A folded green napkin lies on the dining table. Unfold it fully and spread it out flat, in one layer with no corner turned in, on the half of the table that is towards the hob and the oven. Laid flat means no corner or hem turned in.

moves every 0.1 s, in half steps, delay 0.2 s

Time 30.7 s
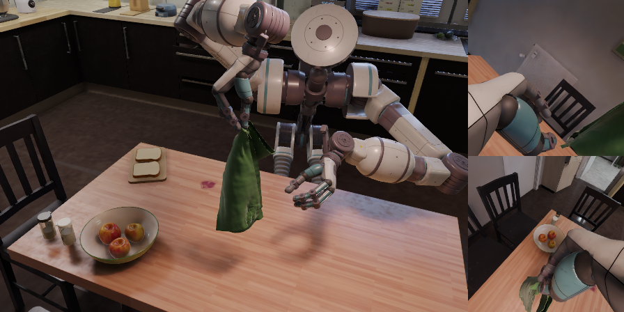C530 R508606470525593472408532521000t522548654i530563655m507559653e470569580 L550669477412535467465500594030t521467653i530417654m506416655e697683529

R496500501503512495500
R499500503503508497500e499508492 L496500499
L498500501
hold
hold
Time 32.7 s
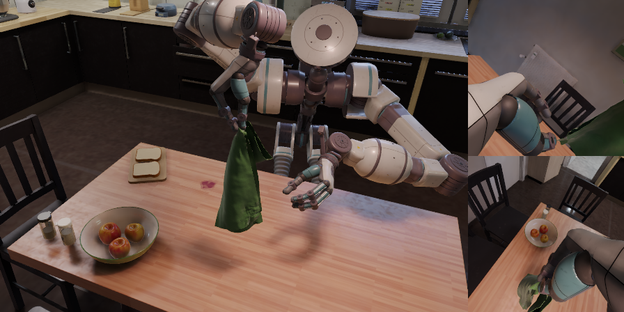C530 R507607471526593473411534531000t522548654i530563655m507559653e470571577 L548669477412534466464500593030t521467653i530417654m506416655e696684529

hold
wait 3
L491500490500502500500
L481502481500506500500
L469504468500510500500
L461508458500512500500e477494487
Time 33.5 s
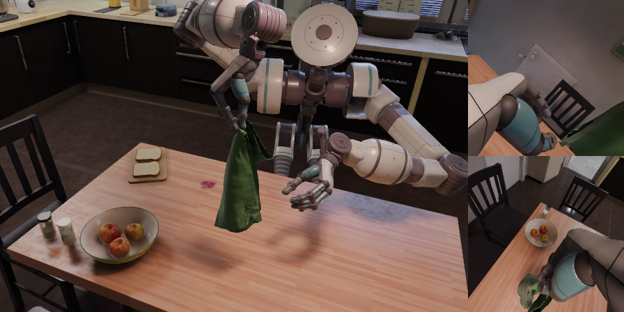C530 R507607471526593473411534531000t522548654i530563655m507559653e470571577 L547669476412534468466500594030t521467653i530417654m506416655e694684528

L454508456501512502500e472492484
L451508459500512500500
L449514466500508500500
L445518474
L443522481e444514482
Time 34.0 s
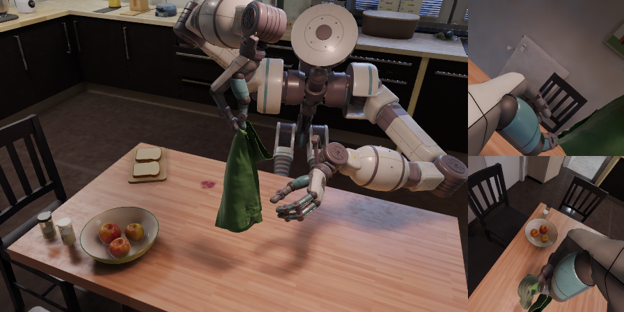C530 R507607471526593473411534531000t522548654i530563655m507559653e470571577 L535672466409534477476500597030t521467653i530417654m506416655e687683525

L444520484e446510484
L454516488e456508487
L466512492
L482508495
hold
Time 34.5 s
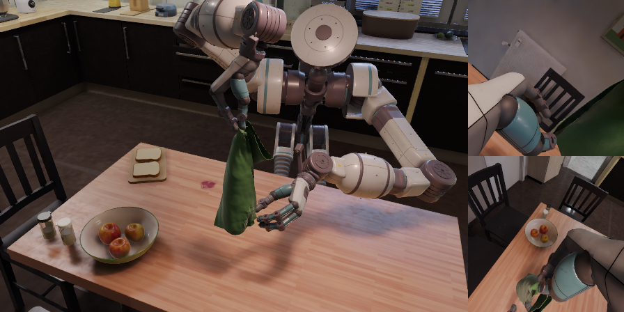C530 R507607470526593473411534531000t522548654i530563655m507559653e470571577 L523676462409534477476500597030t521467653i530417654m506416655e675686521

hold
hold
hold
hold
L500500500
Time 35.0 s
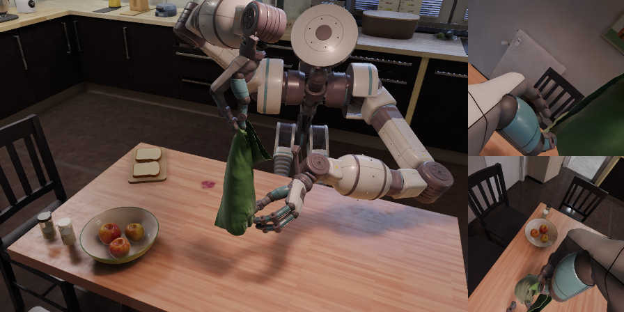C530 R507607471526593473411534531000t522548654i530563655m507559653e470571577 L522677462409534477475500597030t521467653i530417654m506416655e674687521

hold
hold
L508496504
L518492505
L532486507
L540482508e540482508
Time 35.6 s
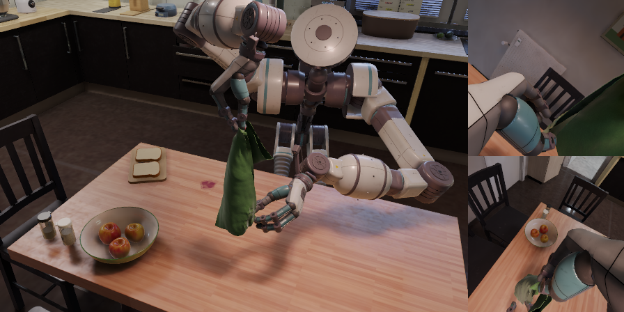C530 R507607470526593473411534531000t522548654i530563655m507559653e470571577 L524676462409534477475500597030t521467653i530417654m506416655e675687521

L546476504
L542472501
L532476496
L521480493
L510490497
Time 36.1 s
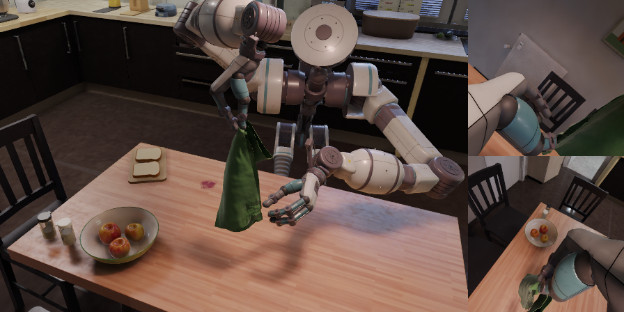C530 R507607471526593473411534531000t522548654i530563655m507559653e470571577 L533671463409534477475500597030t521467653i530417654m506417655e683683523

hold
L500500500
hold
hold
hold
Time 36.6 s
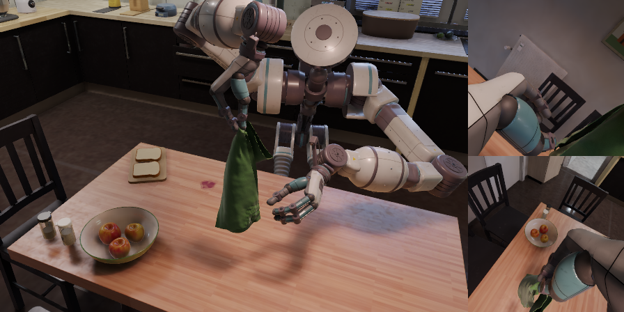C530 R507607470526593473411534531000t522548654i530563655m507559653e470571577 L535669463409534477475500597030t521467653i530417654m506416655e686682524

hold
hold
hold
hold
hold
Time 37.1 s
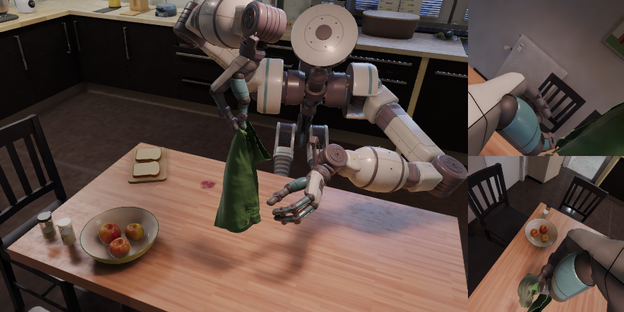C530 R507607470526593473411534531000t522548654i530563655m507559653e470571577 L535669463409534477475500597030t521467653i530417654m506416655e686682524

hold
hold
hold
hold
hold
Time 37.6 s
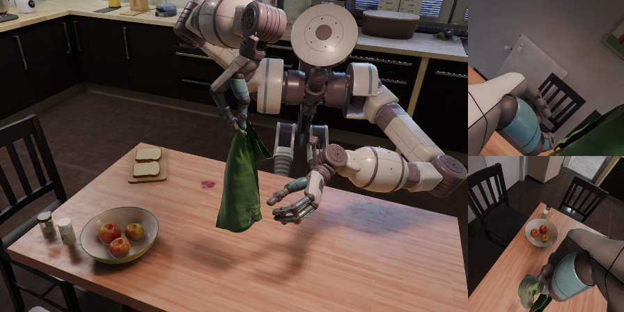C530 R507607470526593473411534531000t522548654i530563655m507559653e470571577 L535669463409534477475500597030t521467653i530417654m506416655e686682524

hold
hold
hold
hold
hold
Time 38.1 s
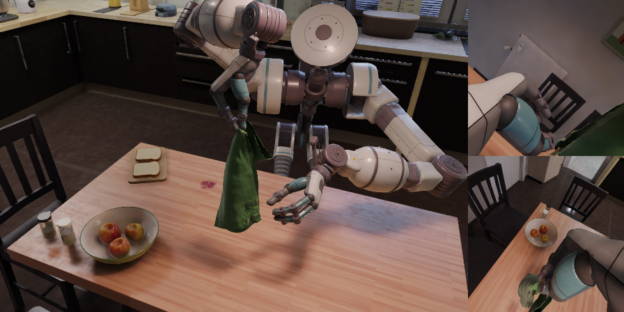C530 R507607470526593473411534531000t522548654i530563655m507559653e470571577 L535669463409534477475500597030t521467653i530417654m506416655e686682524

L491502499
L482506495e485496492
L472510492502502499500e478496490
L470510491e474500490
L469512489e470508491
L468514492e468510492
